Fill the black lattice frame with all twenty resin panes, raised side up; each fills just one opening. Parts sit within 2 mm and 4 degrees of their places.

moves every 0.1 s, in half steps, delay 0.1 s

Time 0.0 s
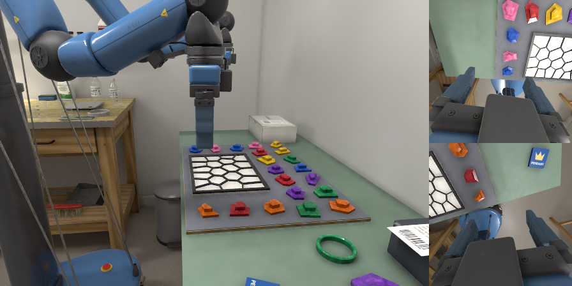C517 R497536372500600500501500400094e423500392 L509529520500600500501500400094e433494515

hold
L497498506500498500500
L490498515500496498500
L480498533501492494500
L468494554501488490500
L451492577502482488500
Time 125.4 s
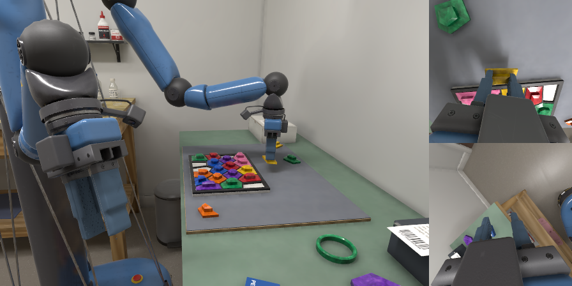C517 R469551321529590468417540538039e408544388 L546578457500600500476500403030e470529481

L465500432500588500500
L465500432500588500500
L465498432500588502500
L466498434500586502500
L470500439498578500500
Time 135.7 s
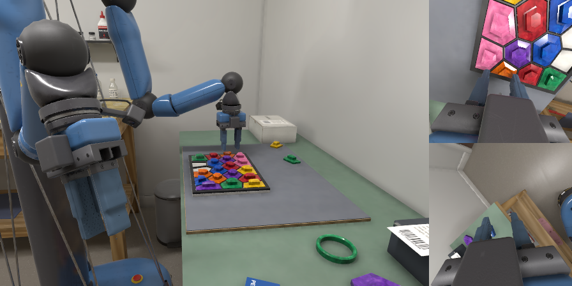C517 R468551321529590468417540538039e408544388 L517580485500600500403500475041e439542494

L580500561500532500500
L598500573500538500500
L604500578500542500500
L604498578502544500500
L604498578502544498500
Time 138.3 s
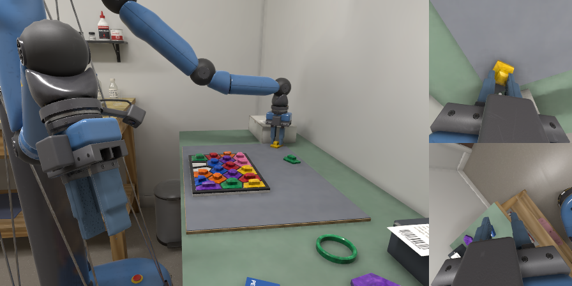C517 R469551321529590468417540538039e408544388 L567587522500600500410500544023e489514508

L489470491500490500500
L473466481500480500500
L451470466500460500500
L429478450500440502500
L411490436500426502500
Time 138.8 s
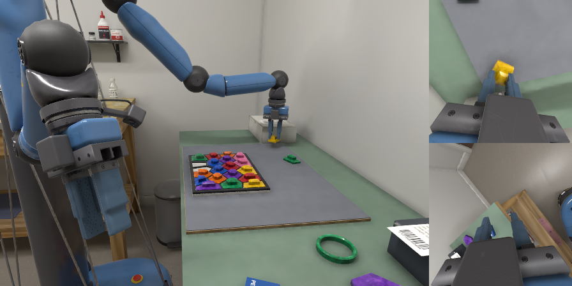C517 R469551321529590468417540538039e408544388 L561579518501600500404501528023e482522506

L400498426500416502500
L394502424498412500500
L394502424498410500500
L396502424498410502500
L396502424498410502500
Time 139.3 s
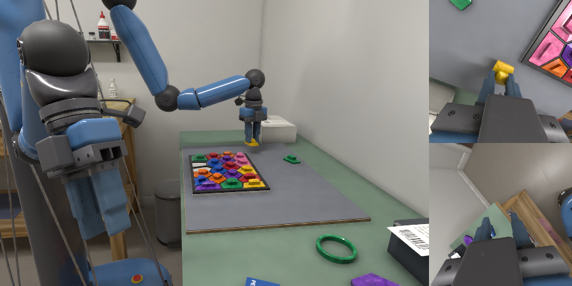C517 R469551321529590468417540538039e408544388 L535578499501600500412501452023e456538497

L396502424498412502500
L396500424500412502500
L396500424500412500500
L400502428498414500500
L409502433498422500500
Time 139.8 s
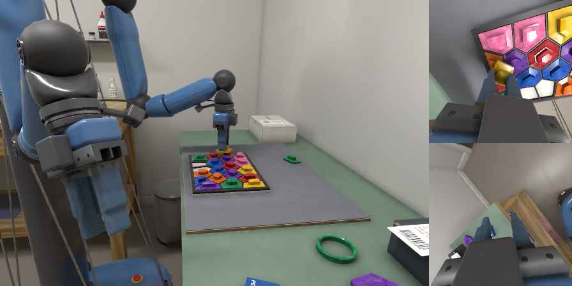C517 R469551321529590468417540538039e408544388 L506578478501600501477501403023e432544494

L420502441498432502500
L440506457498450502500
L464512472498468500500
L484518486498484500500
L496522497500494500500
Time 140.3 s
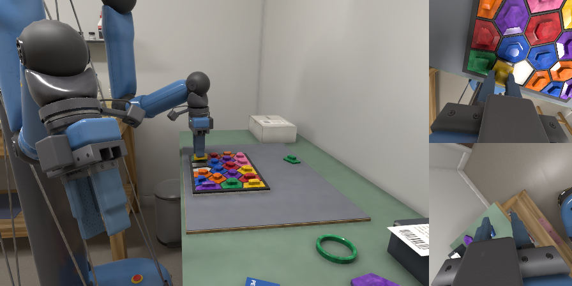C517 R469551321529590468417540538039e408544388 L488579465500600501531500405023e419544498

L498516500
hold
L500500500
hold
hold
L500502500
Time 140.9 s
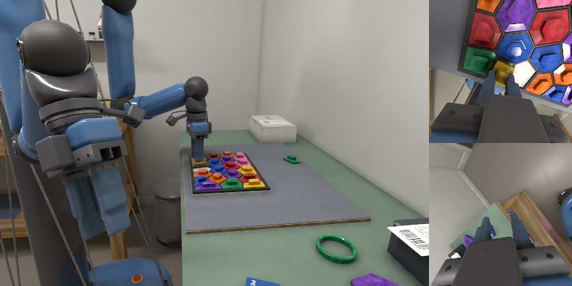C517 R469551321529590468417540538039e408544388 L487582464500600501533500406023e418544499

L500506500
L500510500
L500510500
L500508500
L500508500500500500510
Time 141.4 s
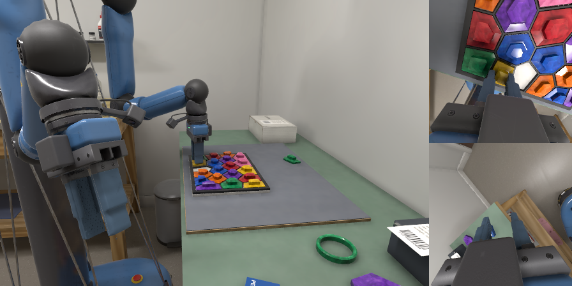C517 R469551321529590468417540538039e408544388 L487584464500600501533501406023e417544499

hold
hold
hold
hold
hold
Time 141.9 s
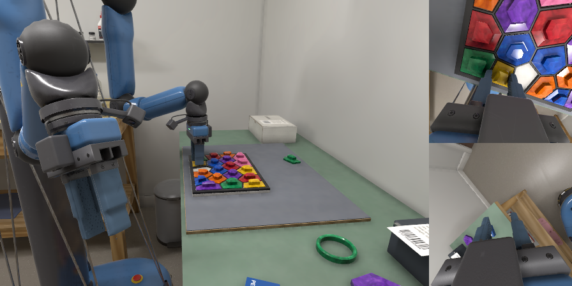C517 R469551321529590468417540538039e408544388 L487585464500600501533500406033e417544499

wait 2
L500484500
L502470500500500500514
L514472502500502500500
L531482506500506500500
L558492511500510500500
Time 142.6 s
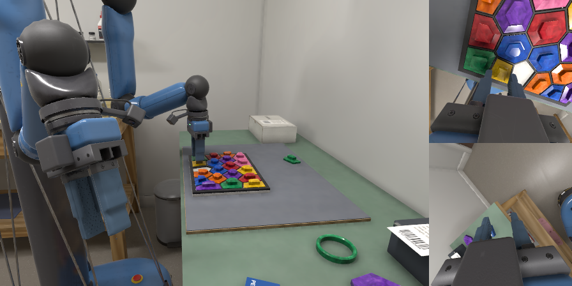C517 R469551321529590468417540538039e408544388 L488581464500600501533500406033e419544498

L585498518500514500500
L609500521500516500500
L624500523500520500500
L628498524500520500500
L626498525500520500500
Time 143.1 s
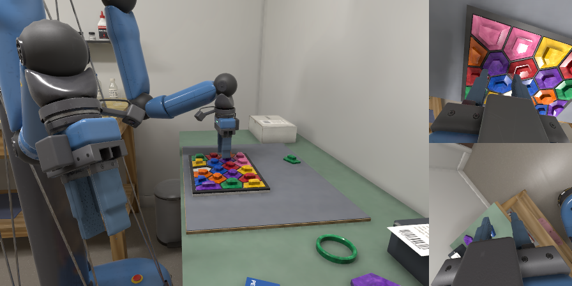C517 R469551321529590468417540538039e408544388 L513580469500600500519500402047e439542491

L626498525500520498500
L628498524500520498500
L628498524502522498500
L626500523502522498500
L613500520500518498500
